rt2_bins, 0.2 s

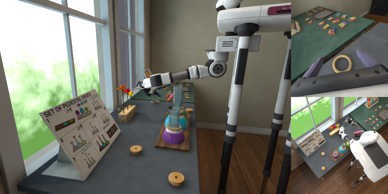R 768 -326 858, -26 -80 -54, -95 31 0, 105. Base. Camera 164 1130 1255, 42 -87 -26, -90 -44 0

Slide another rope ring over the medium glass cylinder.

0 130 126 126 127 129 130 11 128 128 128
